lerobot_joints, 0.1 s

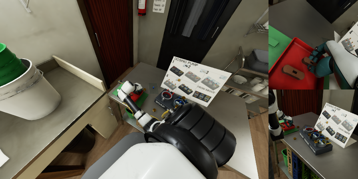R joints 10 8 90 -32 -88 73, 434 -397 33, 2 -8 -100, 24 -97 9, 11, tips 16 33 124, 24 59 125, 6 59 125, -10 43 56, -22 41 51. Torso joints 444. Base. Head -40 50. Camera 50 -53 683, 49 -41 -77, -64 -77 0
{"j1.pos": 9.5, "j2.pos": 8.5, "j3.pos": 90.2, "j4.pos": -32.1, "j5.pos": -88.1, "j6.pos": 73.2, "grip.pos": 11, "thumb_x.pos": 15.8, "thumb_y.pos": 33.2, "thumb_z.pos": 123.8, "index_x.pos": 23.8, "index_y.pos": 58.9, "index_z.pos": 124.9, "middle_x.pos": 6.3, "middle_y.pos": 59.0, "middle_z.pos": 124.6, "ring_x.pos": -10.0, "ring_y.pos": 43.1, "ring_z.pos": 55.8, "little_x.pos": -21.6, "little_y.pos": 41.4, "little_z.pos": 51.3, "t1.pos": 444.1, "forward.pos": 0.0, "left.pos": 0.0, "turn_left.pos": 0.0, "pan.pos": -40.0, "tilt.pos": 49.9}

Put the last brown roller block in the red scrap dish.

{"j1.pos": 9.5, "j2.pos": 8.5, "j3.pos": 90.1, "j4.pos": -32.1, "j5.pos": -88.1, "j6.pos": 73.2, "grip.pos": 0, "thumb_x.pos": 15.8, "thumb_y.pos": 32.2, "thumb_z.pos": 123.8, "index_x.pos": 23.8, "index_y.pos": 57.9, "index_z.pos": 124.9, "middle_x.pos": 6.3, "middle_y.pos": 58.0, "middle_z.pos": 124.6, "ring_x.pos": -10.1, "ring_y.pos": 43.4, "ring_z.pos": 55.6, "little_x.pos": -21.0, "little_y.pos": 40.9, "little_z.pos": 51.7, "t1.pos": 444.1, "forward.pos": 0.0, "left.pos": 0.0, "turn_left.pos": 0.0, "pan.pos": -40.0, "tilt.pos": 49.9}
